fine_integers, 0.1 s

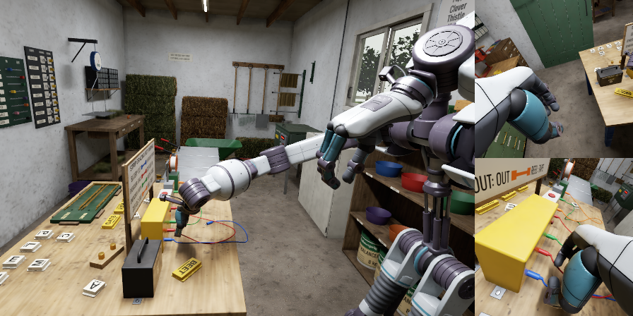R 836 -189 75, 21 -1 -98, -2 -100 0, 12, tips 25 35 134, 26 80 135, 9 55 92. L 476 291 488, 5 -18 -98, -96 -26 0, 23, tips 21 -36 153, 30 -80 155, 6 -80 154. Base. Camera 728 751 643, -11 -96 -26, -99 10 6
83641,-18865,7500,31187,-276,3311,1167,2458,3548,13355,2590,8043,13507,890,5467,9223,47554,29134,48840,23977,-18327,2244,2349,2145,-3609,15316,2969,-7988,15471,602,-8006,15417,0,0,0

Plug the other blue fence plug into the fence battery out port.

79849,-21849,8597,31256,1228,3188,1122,2465,3556,13355,2579,8031,13509,891,5471,9237,47525,29057,48818,23993,-18334,2230,2380,2155,-3559,15315,2964,-7954,15456,605,-8028,15425,25,2,1
